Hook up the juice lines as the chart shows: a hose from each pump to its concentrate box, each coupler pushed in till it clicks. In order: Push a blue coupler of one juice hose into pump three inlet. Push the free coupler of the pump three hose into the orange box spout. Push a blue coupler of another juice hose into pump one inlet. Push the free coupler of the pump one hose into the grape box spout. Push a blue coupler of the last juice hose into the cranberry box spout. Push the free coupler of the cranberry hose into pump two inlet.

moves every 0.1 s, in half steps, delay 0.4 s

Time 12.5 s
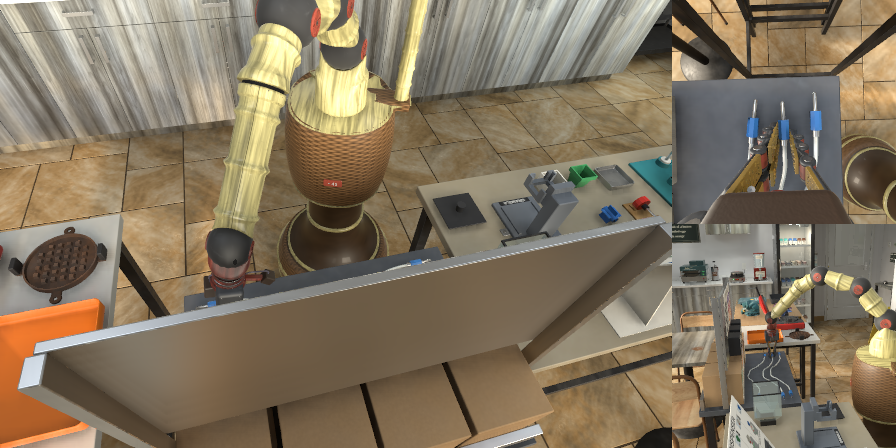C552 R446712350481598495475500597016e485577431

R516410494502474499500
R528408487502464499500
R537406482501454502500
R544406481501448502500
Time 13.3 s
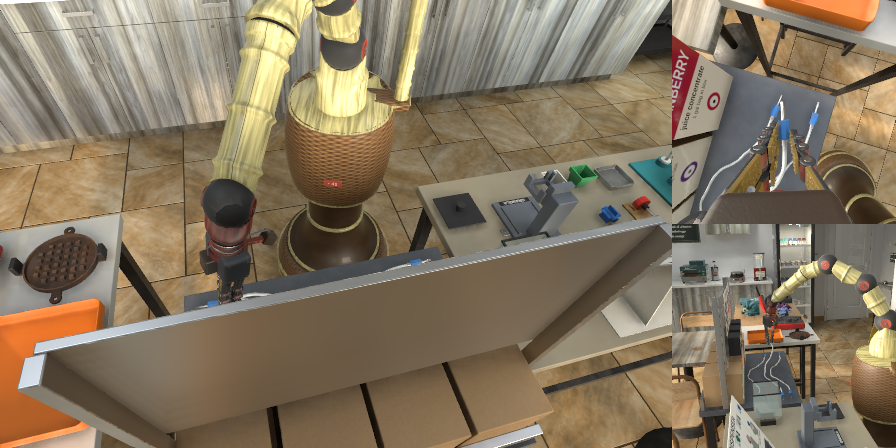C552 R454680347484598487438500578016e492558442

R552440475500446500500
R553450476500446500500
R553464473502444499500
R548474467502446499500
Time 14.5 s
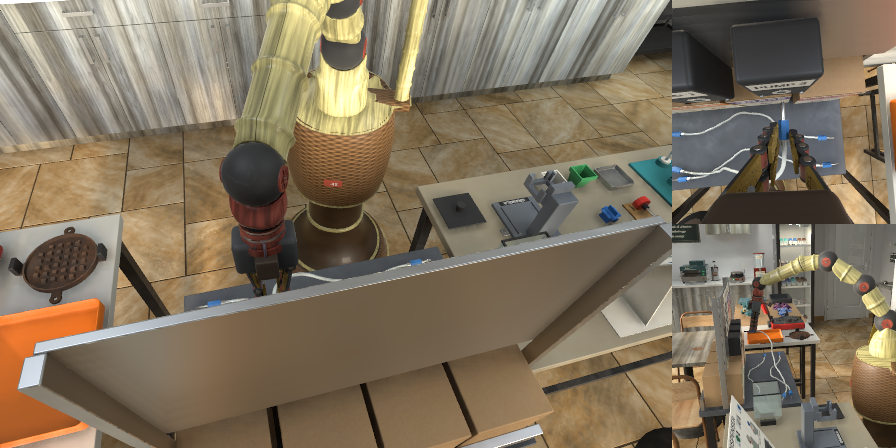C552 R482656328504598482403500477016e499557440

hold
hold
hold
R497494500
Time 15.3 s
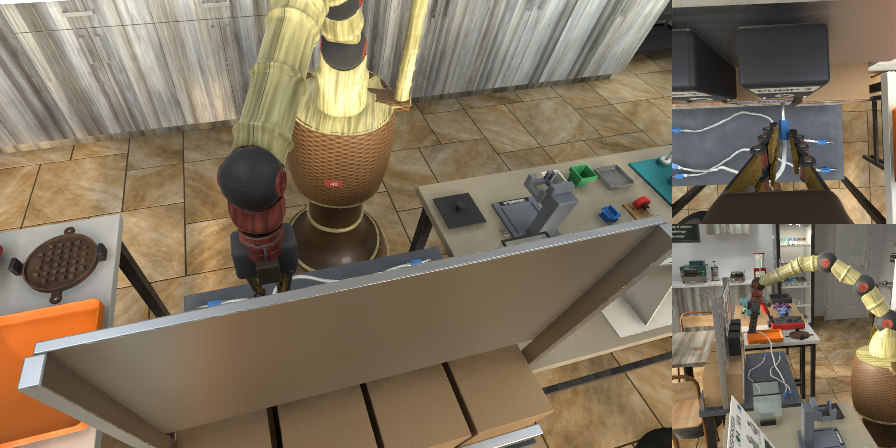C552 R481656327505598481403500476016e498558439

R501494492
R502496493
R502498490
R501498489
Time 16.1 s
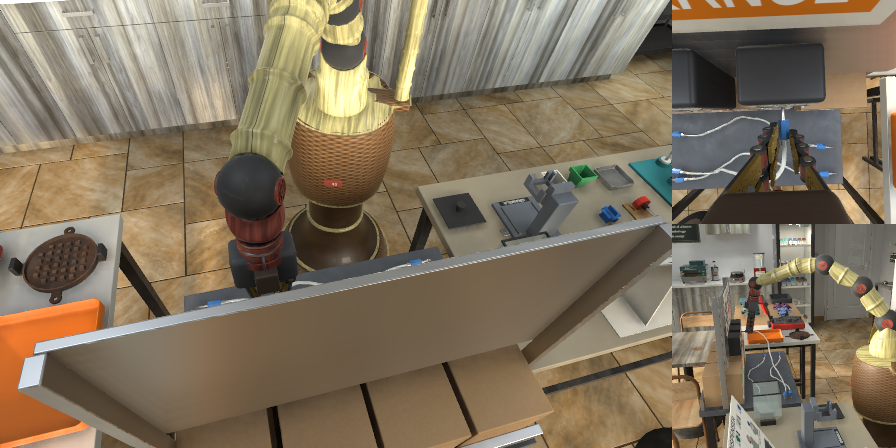C552 R482656323505598482403500476016e498561436

R502496487497500500500
R503494485496500501500
R503494482494500500500
R503494479
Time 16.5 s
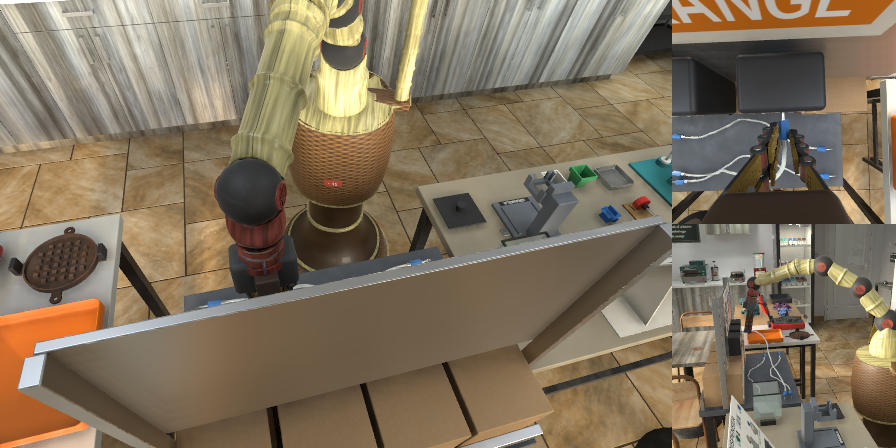C552 R482656321505598482403500475016e498563434

R505494478
R506494482
R504494486
hold
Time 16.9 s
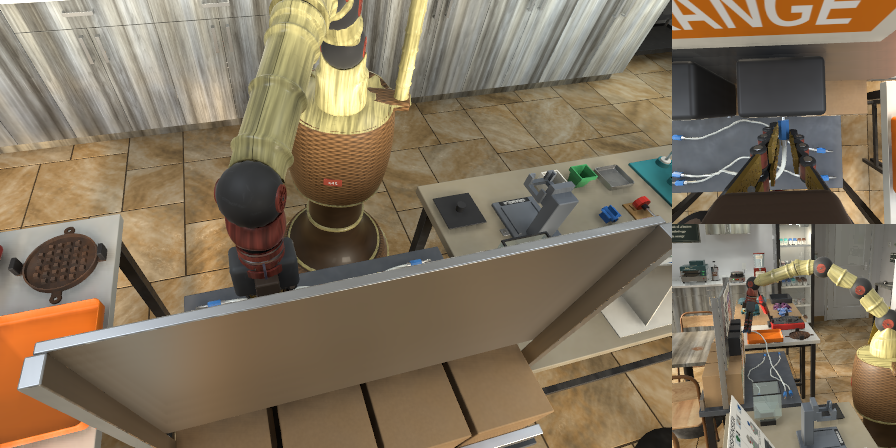C552 R483656319506598481403501475016e498565432

hold
hold
R500496497498500501500
R498498504501500502520
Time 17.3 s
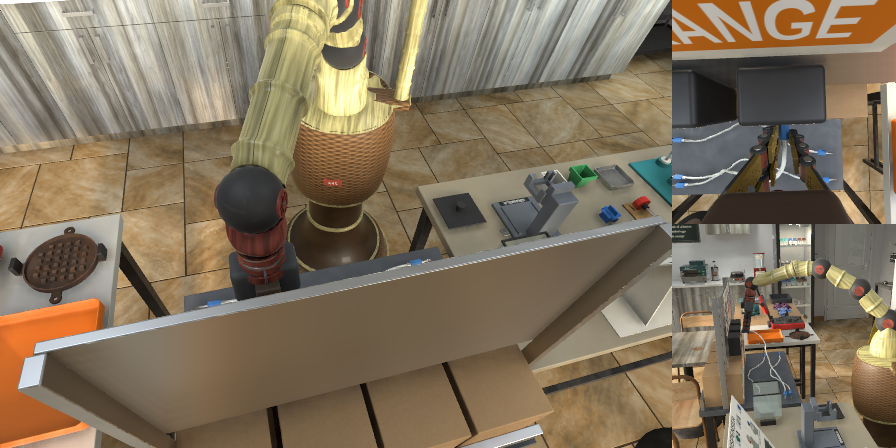C552 R483656318505598482403501475016e498566431

R498498507
hold
hold
hold
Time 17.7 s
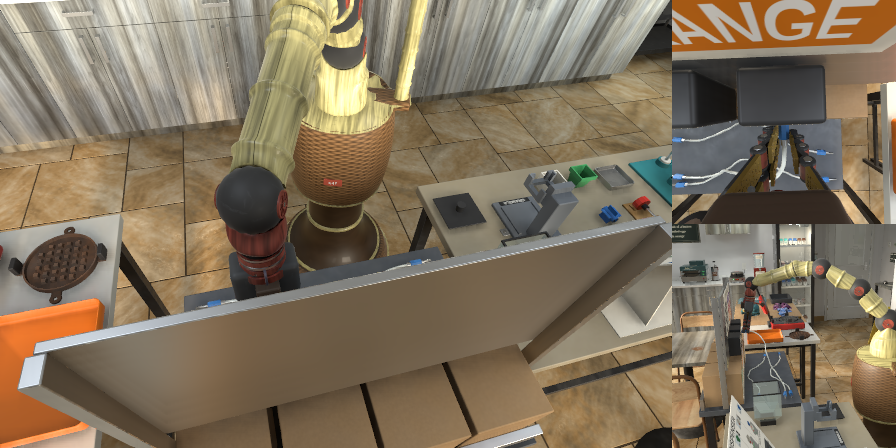C552 R483656318505598483403501475016e498566431

hold
hold
hold
hold
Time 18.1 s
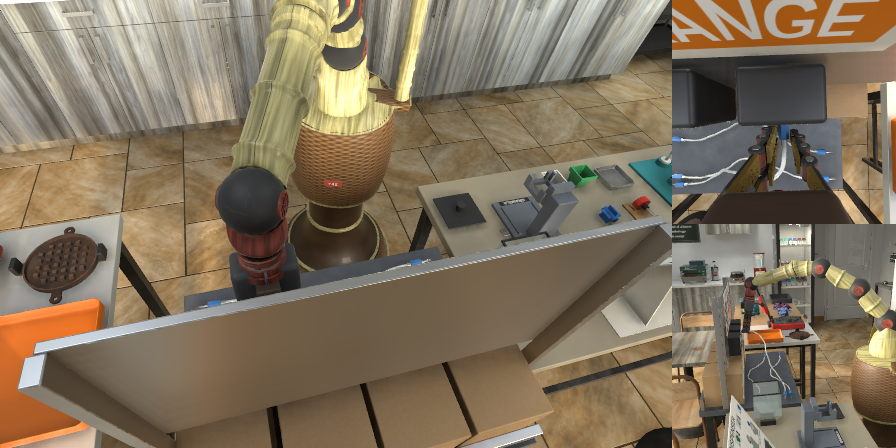C552 R483656318505598483403500475026e499565432

hold
hold
hold
R498494504
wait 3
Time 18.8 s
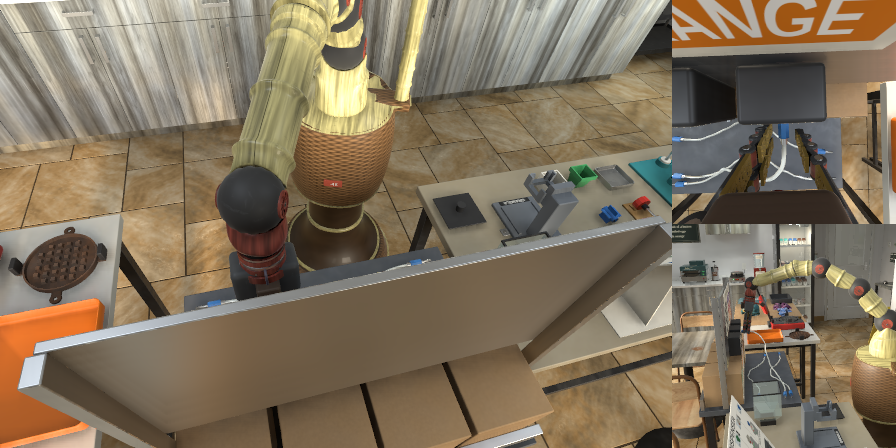C552 R483656318505598483403500475036e499565432

R496480517
R496464532500500500504
R508456553500492500500
R527468569500482500503
R551500570500472500500
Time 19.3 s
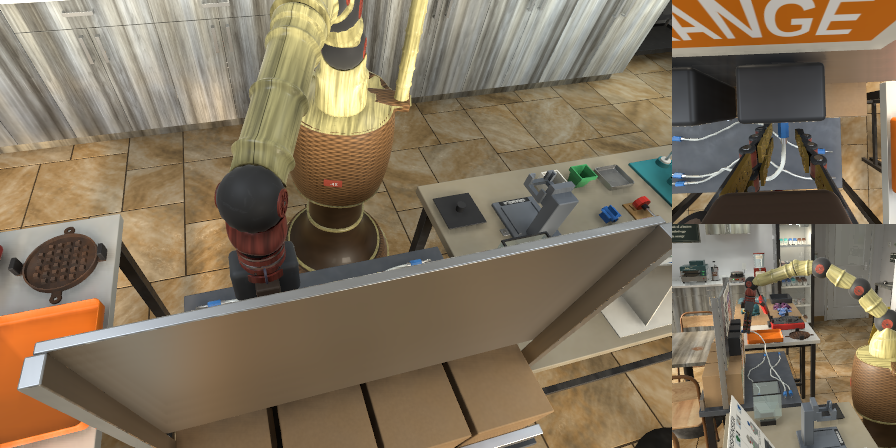C552 R483655319505598483403500475036e499563433

R570536561501464502500
R578554555503462500500
R576554553502462499500
R576552556502462499500
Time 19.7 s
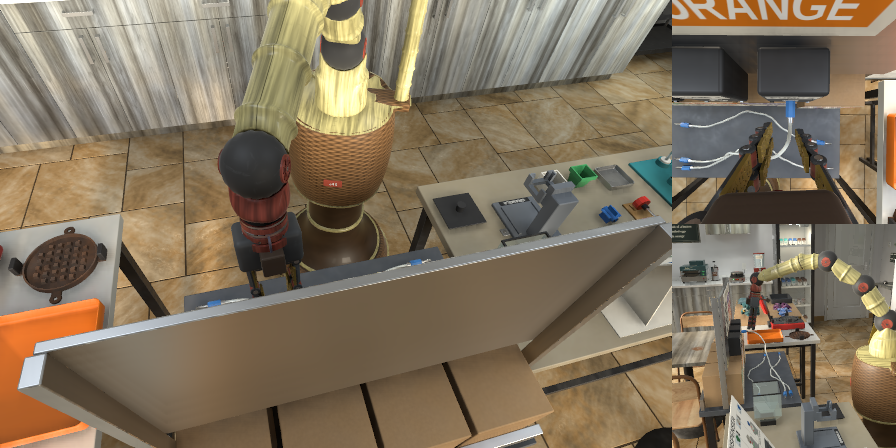C552 R486649331506598482406500467039e501552445

R576550559502462499500
R575550557500462500497
R576550556500462500500
R576552556502462499500
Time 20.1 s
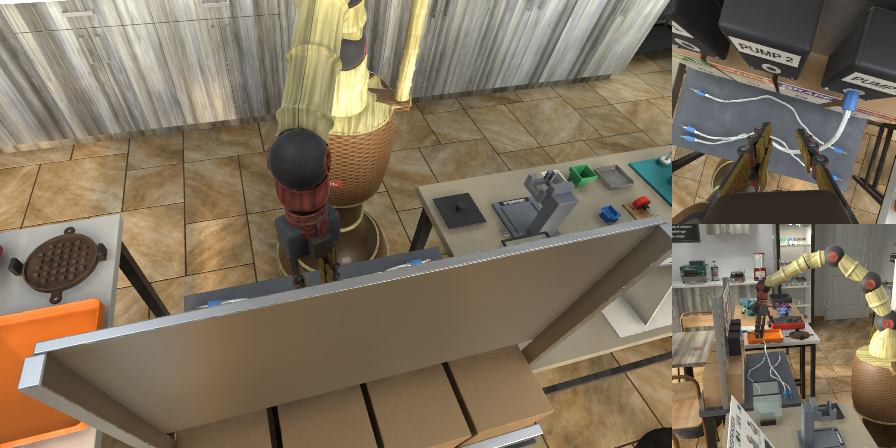C552 R503661343510598485419499441039e507549449

R576552556502462499496
R575552555500462497500
R573550556500462497500
R575550557502464499500
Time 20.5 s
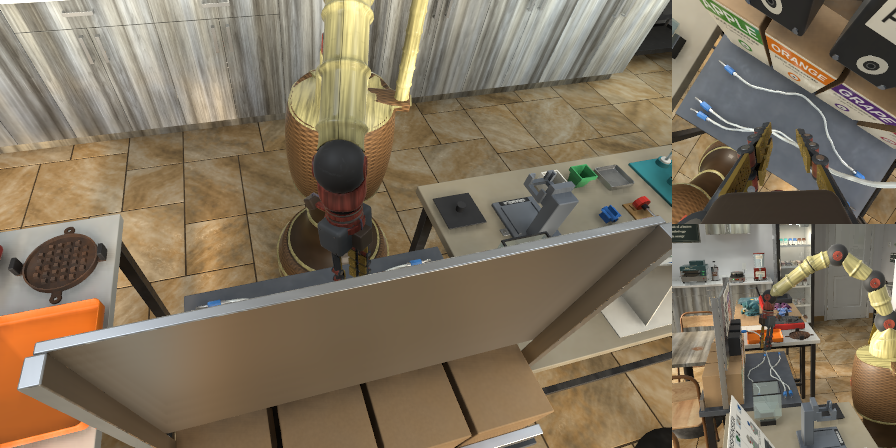C552 R518671353513598488437499423039e512548451

R575550557500464500500
R576552556499462498500
R575550555500462497497
R571548553502464499500
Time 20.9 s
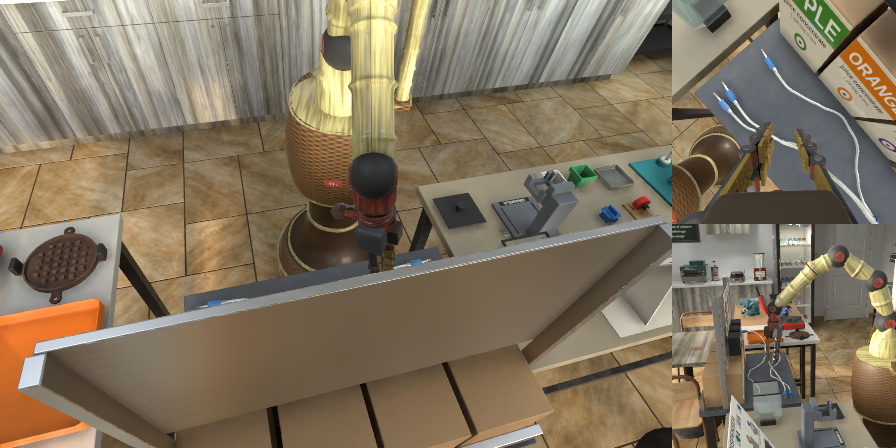C552 R537685367517598494465500406035e521550452

R565544550502466499500
R549534540502474499500
R532520525499484498500
R514508514499492498500
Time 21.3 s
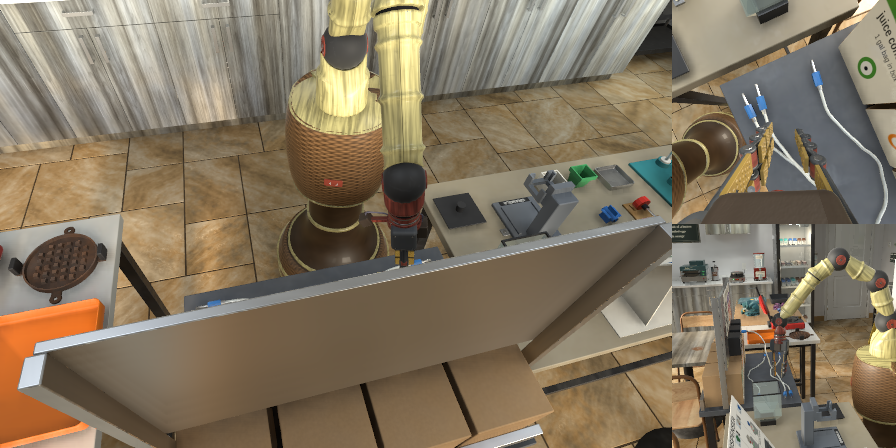C552 R554697379518598498493500400035e529554451

hold
hold
hold
hold
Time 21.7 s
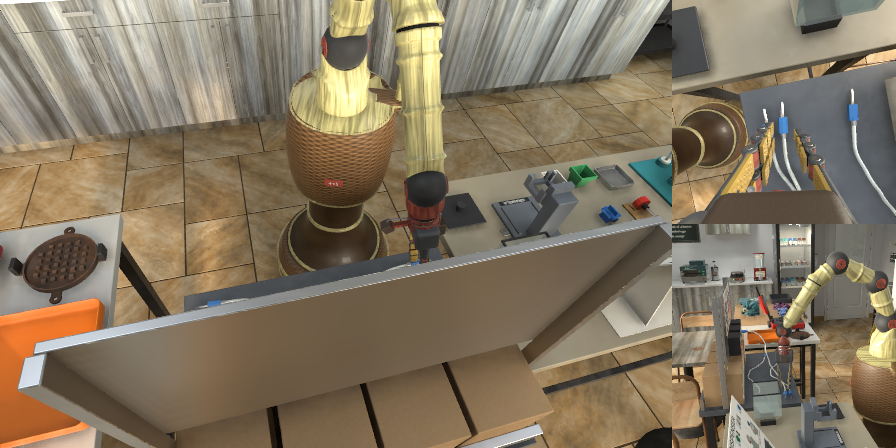C552 R564704386518598502510500401032e534556450

R499508496
R499520493
R498526494
R497522497
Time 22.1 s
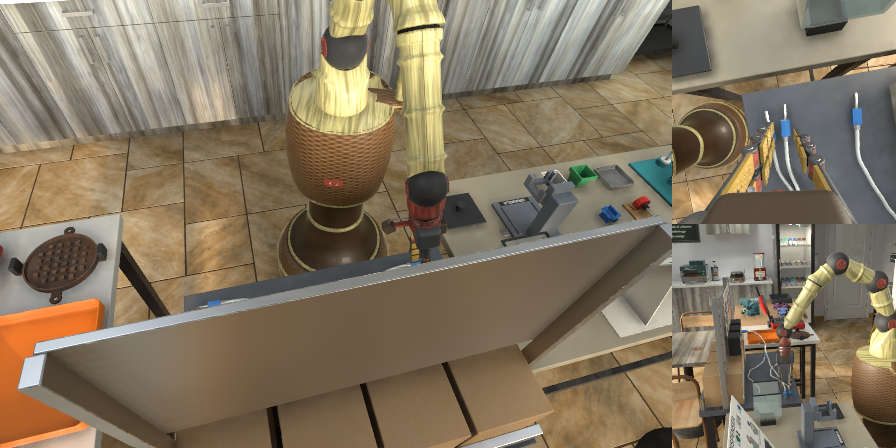C552 R564705386518598502510500401032e534556450

R497518503
R498518507499500498488
R498512507
R498502507
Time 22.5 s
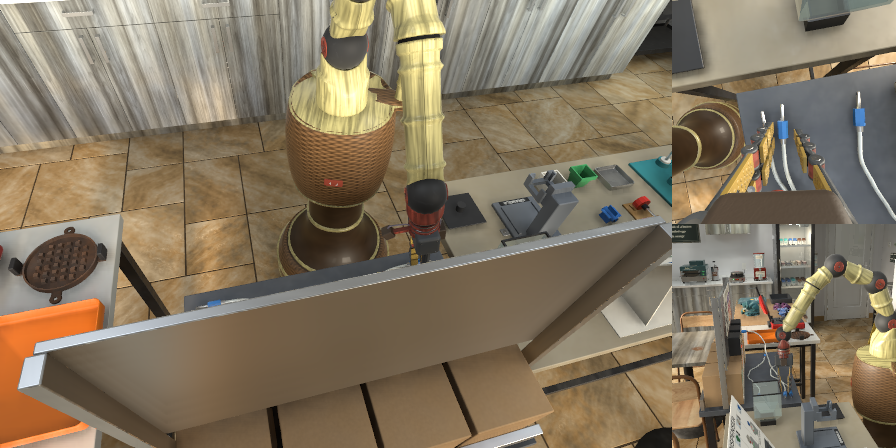C552 R564709384518598502510500401032e534560447

R498500510
R498500507
hold
hold
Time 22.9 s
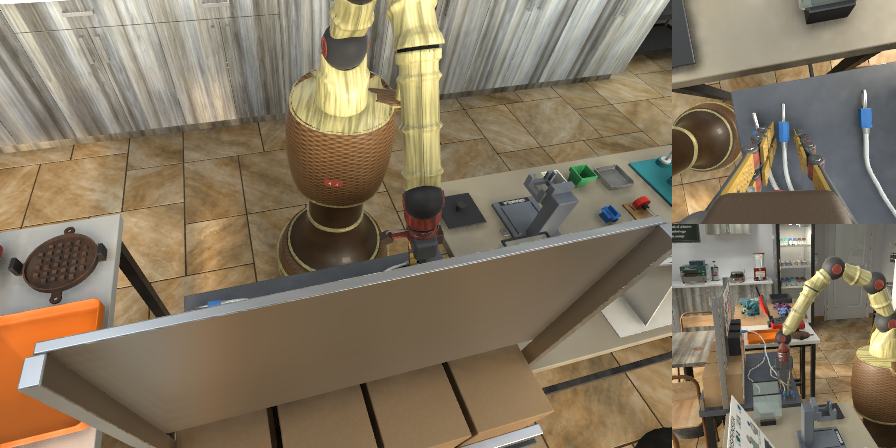C552 R564712385519598502510500401031e534561446

hold
R497500503500500500471
hold
hold
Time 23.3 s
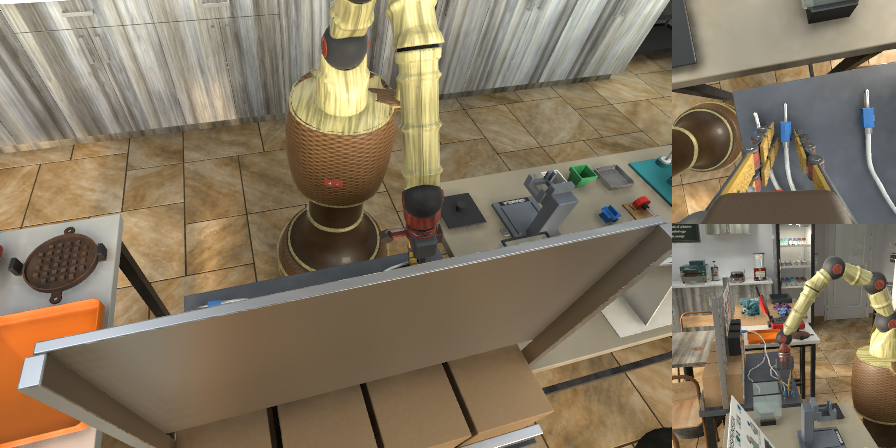C552 R564713385519598501510500401030e535561446

hold
hold
hold
R498482501500504500500
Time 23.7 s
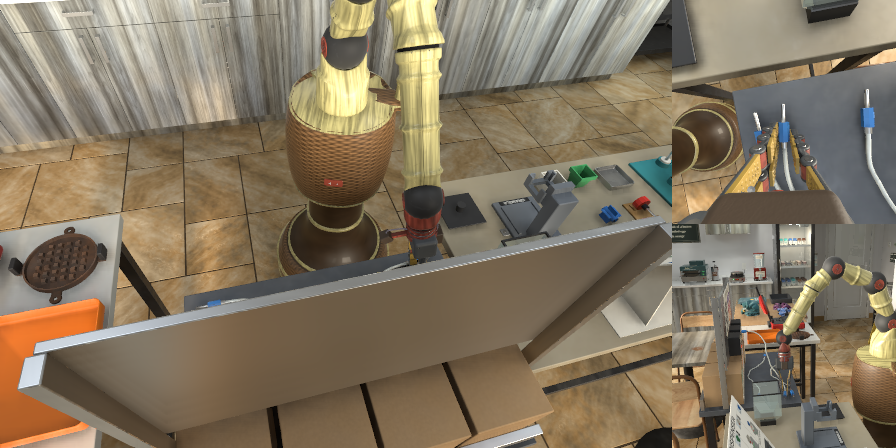C552 R564713385518598502510500401017e534561446

R496462498500510500500
R483448486500524500500
R468450472500538500500
R456466454500546500500
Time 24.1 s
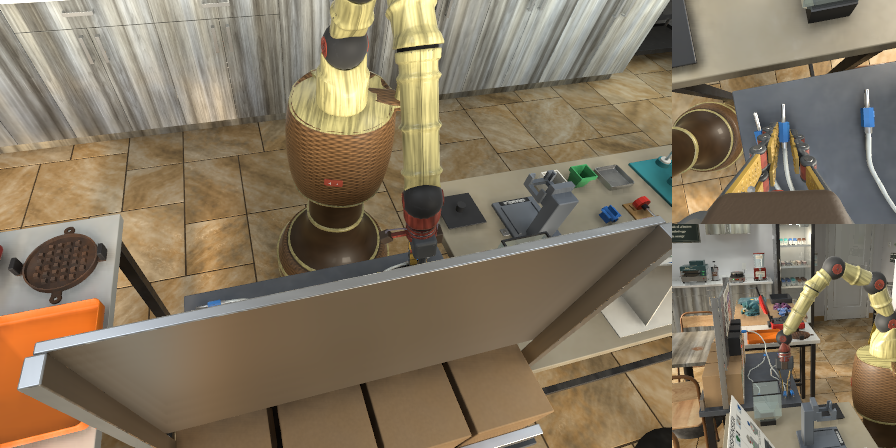C552 R564712385519598502510500400016e534561446

R448486445500550500500
R445496441500552500500
R445494441497552500500
R445494444497550500500
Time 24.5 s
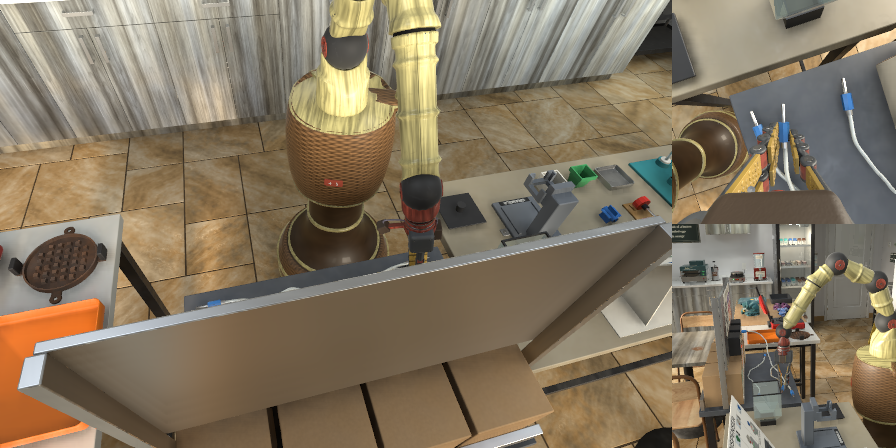C552 R560703380519598497488500401016e530556449

R445492444498550501500
R444492443498552501500
R445494441498552501500
R449496443498550501500
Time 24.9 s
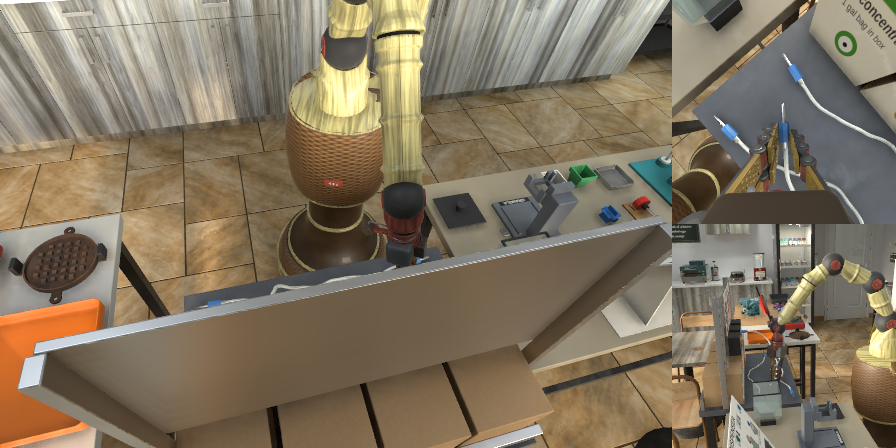C552 R548703367517598491451501413016e525558444

R458496444497550500500
R473498447497548500500
R486500452498544501500
R497502466500534500500
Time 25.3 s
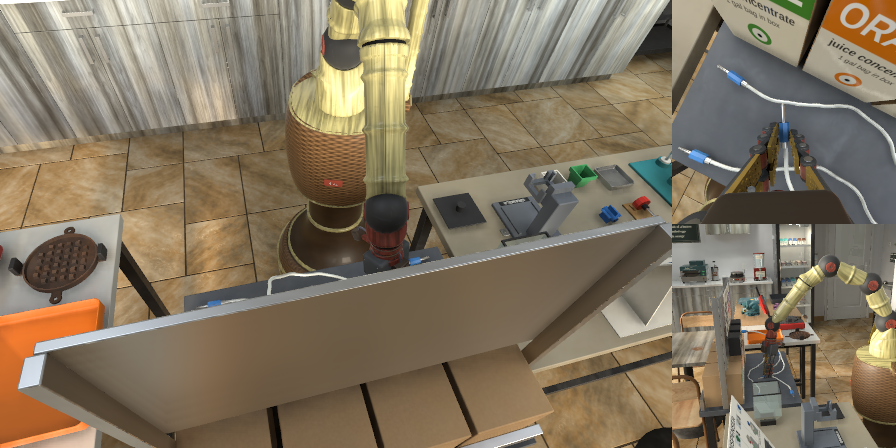C552 R536702354512598486421501439016e521562439

R502500477499522498500
R499496490497510500500
hold
R498496504500500500500
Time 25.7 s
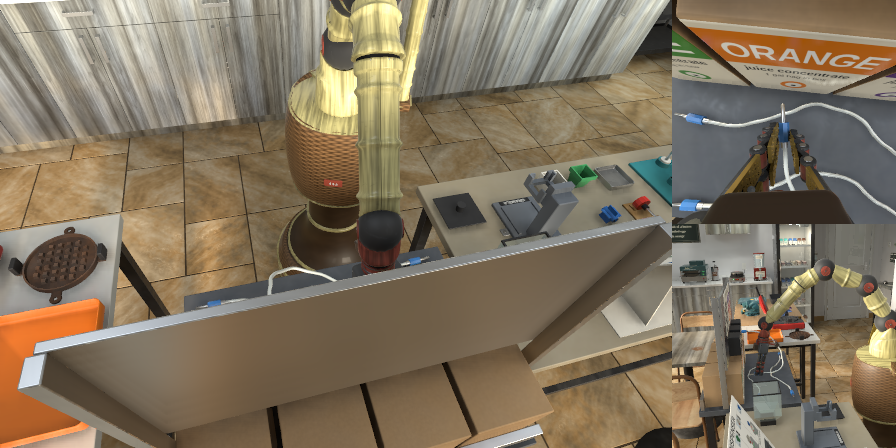C552 R531702343506598482406500466016e521566435

hold
hold
hold
hold
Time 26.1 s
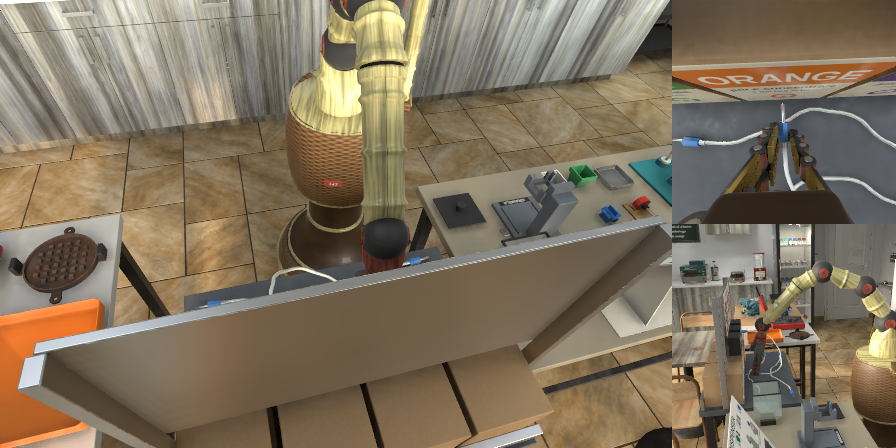C552 R531703340505598481403500476017e522567434

hold
hold
R498496501
R497494497
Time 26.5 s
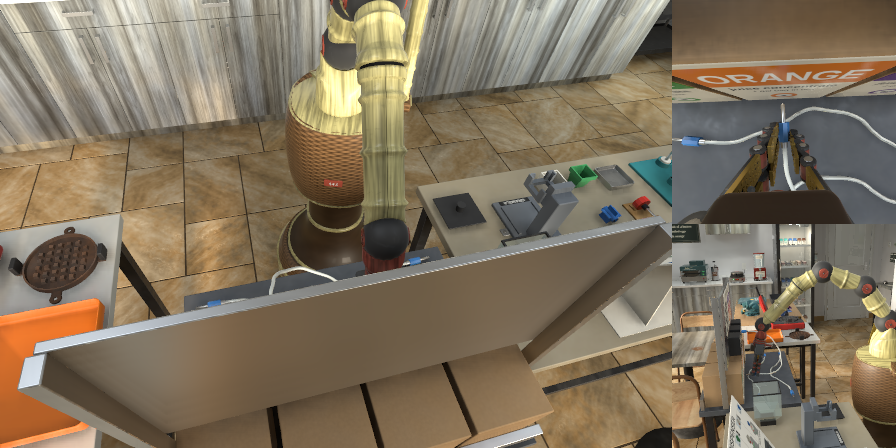C552 R531703340505598481403500476017e522567433

R498494494501500502500
R498494491503500500500
R498494491503500500500
R499494490
R502494490
R502494493
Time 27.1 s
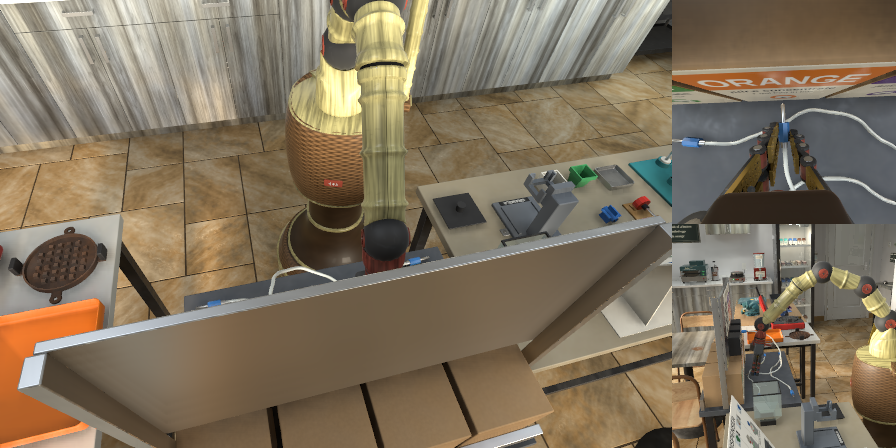C552 R531703339504598482403500476017e522568432

R502496493
R501496492
R501496492
R502496490
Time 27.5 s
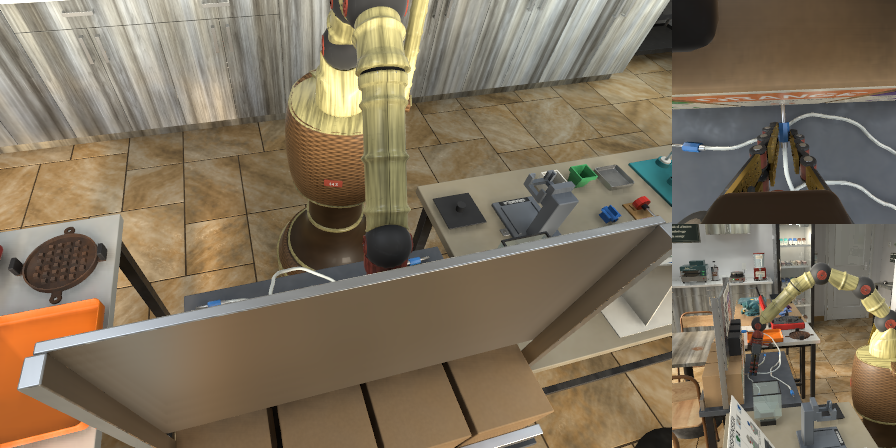C552 R532702336504599483403500476017e522570431

R501496489
R502496487497500500500
R503496485
R502494487496500498500
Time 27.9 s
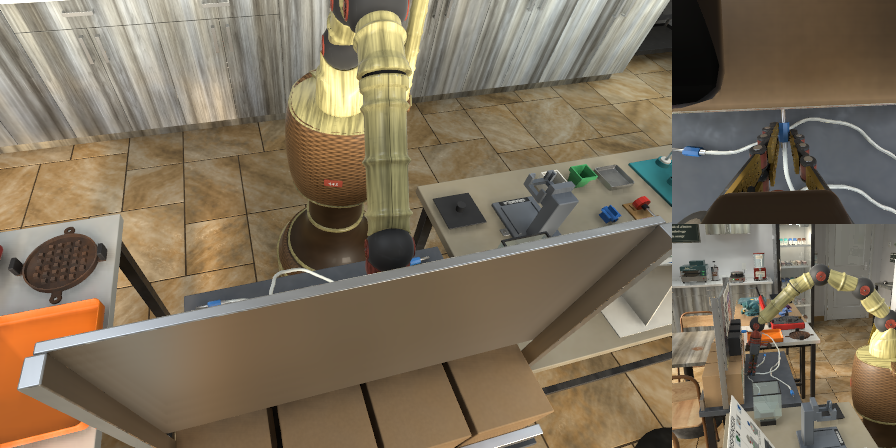C552 R532702334504599484403500476016e522571430

R501494486
R503492482
R503492479
R505492475494500500500
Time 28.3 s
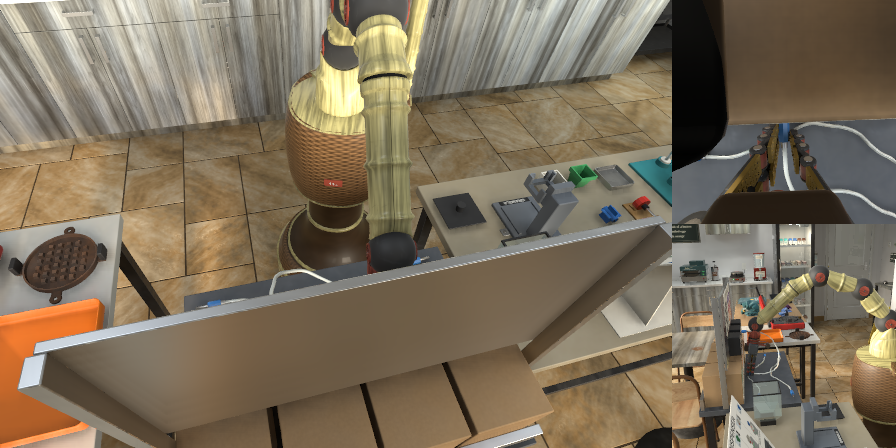C552 R533702332504598483403500476016e523572429

R503492476
R503492479
hold
hold
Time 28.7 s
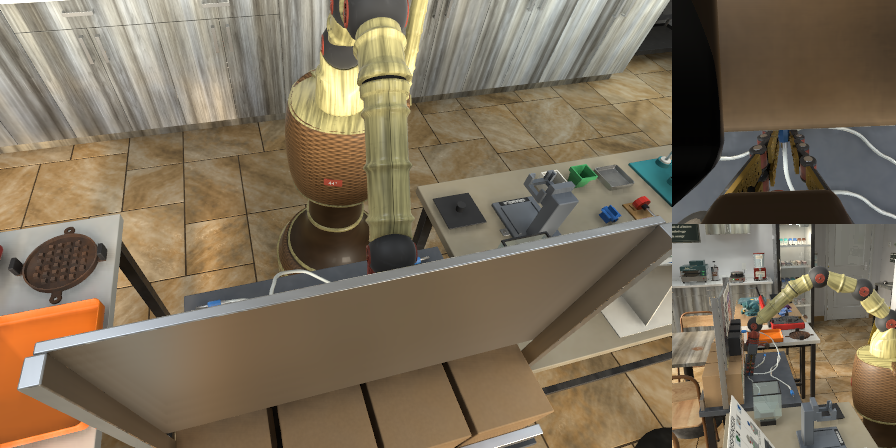C552 R533702331505599484403500476017e523574427

hold
R499494496497500500500
R498496504500500500519
R497496505
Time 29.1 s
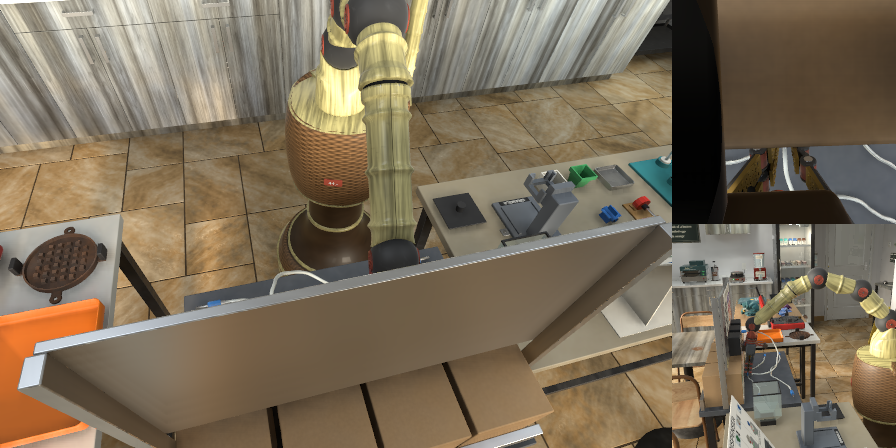C552 R533702329504599484403500476016e523575427

hold
hold
hold
hold
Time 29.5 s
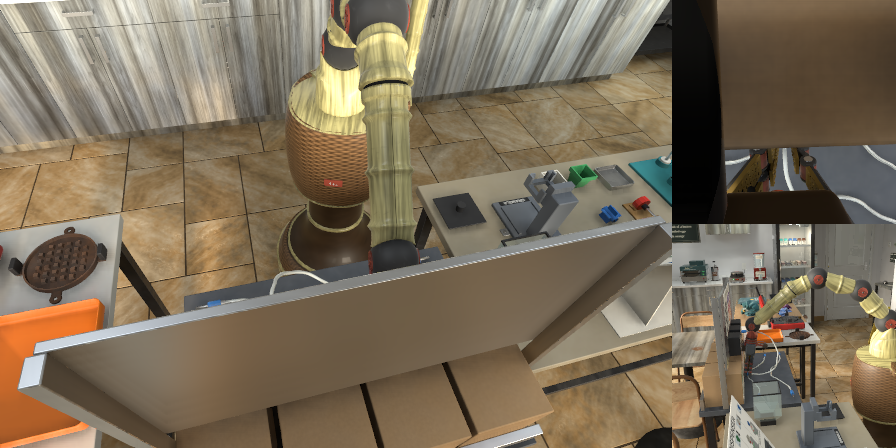C552 R533702329504599484403500475016e523574427

hold
hold
hold
hold
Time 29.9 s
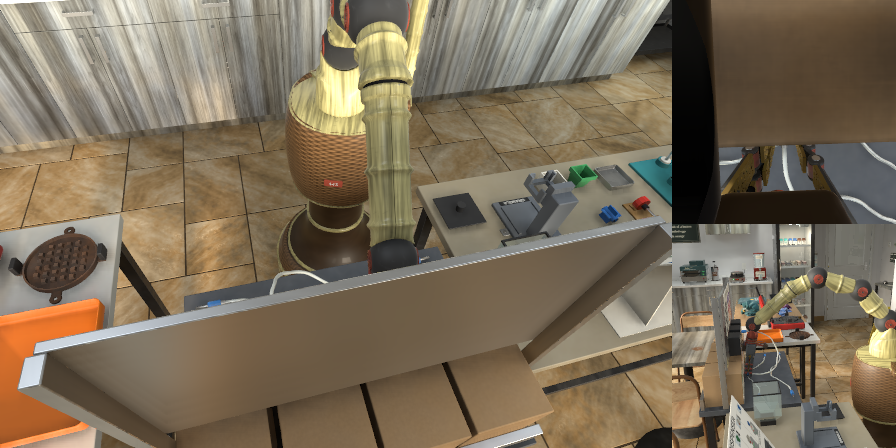C552 R533702330504599484403500476036e523574427

R496480514
R496464527500498500504
R506452542498484501500
R520454551500470500500
R535472541500458500500
R546498529500448500500
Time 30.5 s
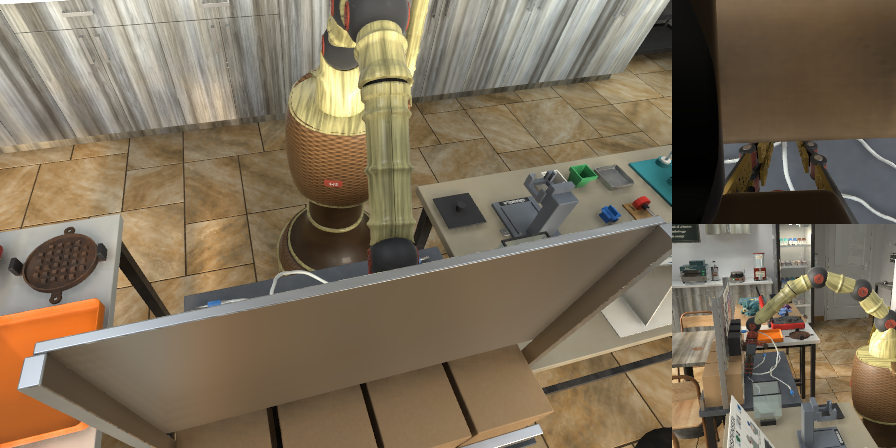C552 R533700331504599484403500475036e522570430

R553514523503444500500
R551516520502446499500
R551512520499446498500
R551512523499446498500
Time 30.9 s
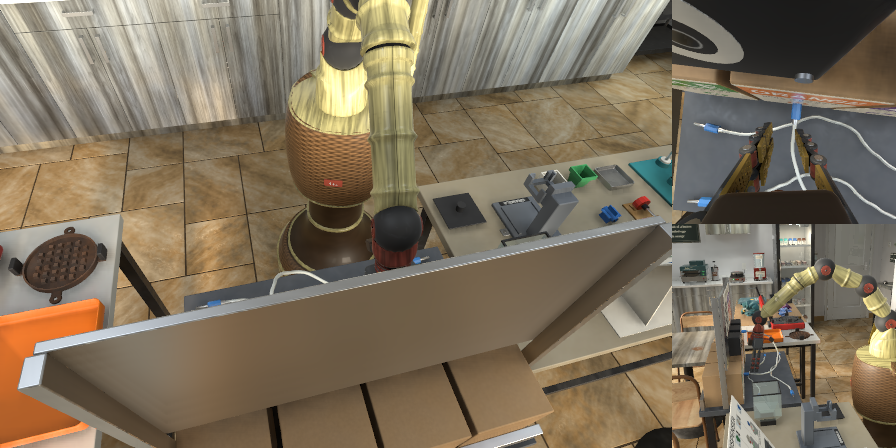C552 R539693340508598484412499452039e524564436

R551512523500446500500
R552514521502446499500
R551514520500446497500
R549514521500446497500
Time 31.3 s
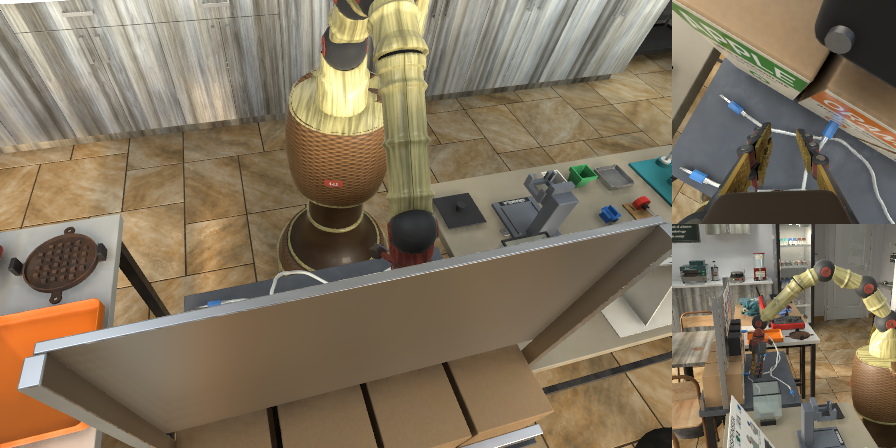C552 R550697344514598489440500420040e528566435

R548514520500448500500
R544510518500452500500
R534508516499464498500
R520504512500476497500
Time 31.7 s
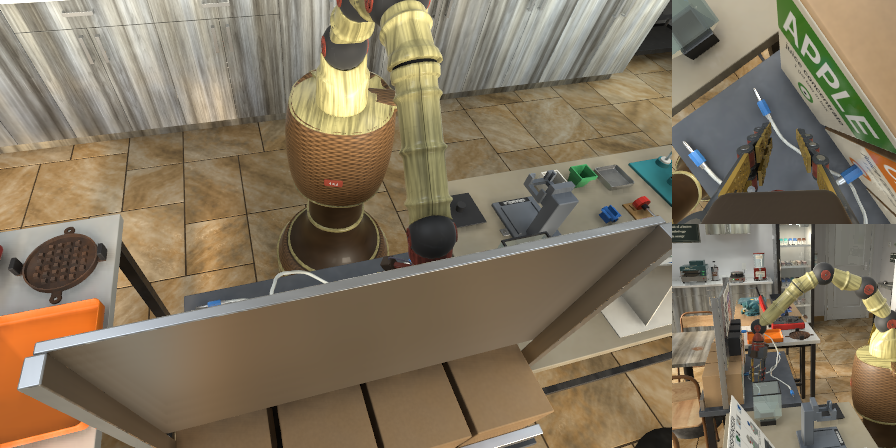C552 R562701349518598496477500403040e533570433

R508498506
R501496502500498500500
hold
hold
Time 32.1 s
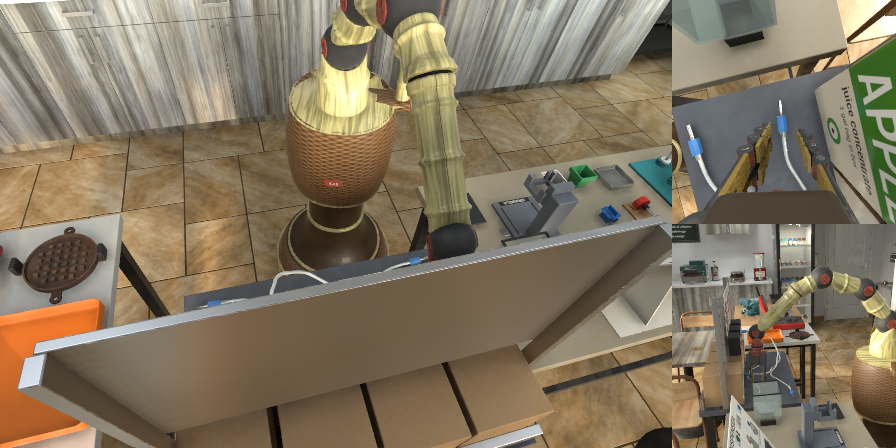C552 R571704352518598502509500400040e537573432

R498510504
R495522504
R495526504
R497520503499500498500
